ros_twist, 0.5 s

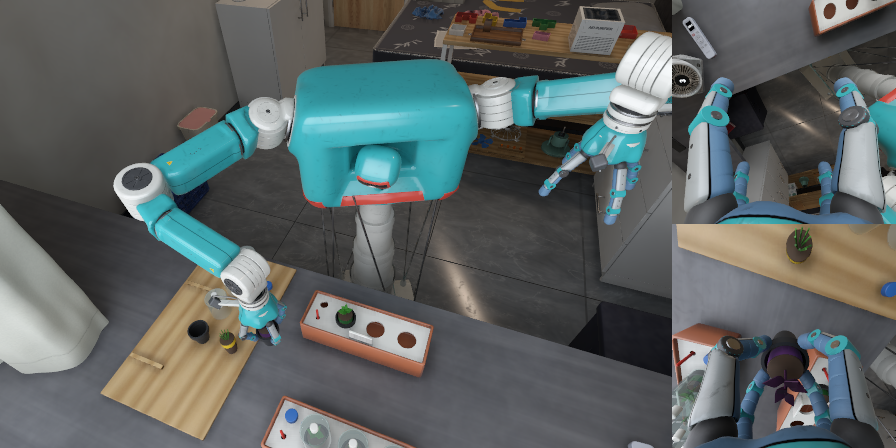R 429 -305 168, 0 0 -100, -61 79 0, 47, tips 0 -27 123, 29 0 123, 0 34 123, -32 0 123. L 389 302 501, 0 0 -100, 0 -100 0, 126, tips 0 73 123, 73 0 123, 0 -73 123, -73 0 123. Base. Camera 866 -138 967, -68 1 -73, 6 100 -4

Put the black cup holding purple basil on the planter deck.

right_twist: {linear: {x: 0.002, y: 0.246, z: -0.002}, angular: {x: 0.00, y: 0.00, z: 0.00}}
right_gripper: {position: 0.033}
right_thumb: {thumb_x: 0.000, thumb_y: 0.000, thumb_z: 0.000}
right_index: {index_x: 0.000, index_y: 0.000, index_z: 0.000}
right_middle: {middle_x: 0.000, middle_y: 0.000, middle_z: 0.000}
right_ring: {ring_x: 0.000, ring_y: 0.000, ring_z: 0.000}
left_twist: {linear: {x: 0.000, y: 0.000, z: 0.000}, angular: {x: 0.00, y: 0.00, z: 0.00}}
left_gripper: {position: 0.126}
left_thumb: {thumb_x: 0.000, thumb_y: 0.000, thumb_z: 0.000}
left_index: {index_x: 0.000, index_y: 0.000, index_z: 0.000}
left_middle: {middle_x: 0.000, middle_y: 0.000, middle_z: 0.000}
left_ring: {ring_x: 0.000, ring_y: 0.000, ring_z: 0.000}
cmd_vel: {linear: {x: 0.000, y: 0.000}, angular: {z: 0.000}}
